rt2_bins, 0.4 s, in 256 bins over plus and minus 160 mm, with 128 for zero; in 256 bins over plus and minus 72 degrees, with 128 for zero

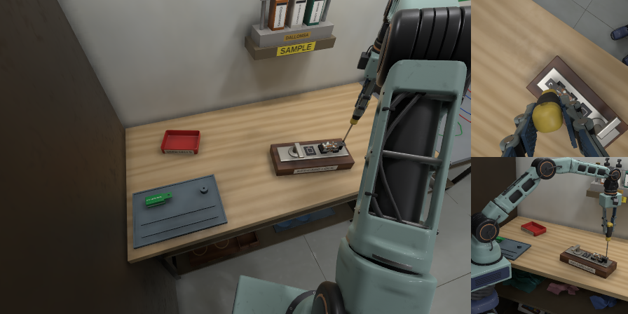R 658 -118 264, 1 -6 -100, -98 20 -2, 31. Base. Head 12 51. Camera -7 151 736, 62 13 -78, 21 -98 0

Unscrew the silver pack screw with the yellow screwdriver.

0 125 127 128 128 128 216 255 128 128 128 128 128
